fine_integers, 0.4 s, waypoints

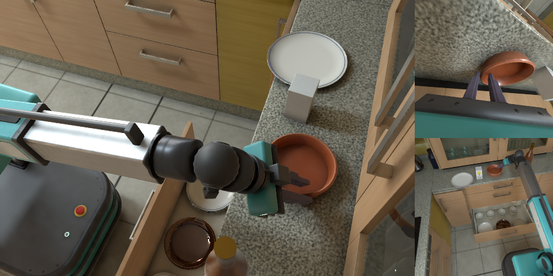R 955 108 728, 55 37 -75, -38 91 17, 26. Camera 925 -249 1457, -24 48 -84, 93 36 -6
95476,10773,72814,-4114,24221,3820,2570

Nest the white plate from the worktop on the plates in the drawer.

93991,11844,76125,-3091,24194,4409,2570
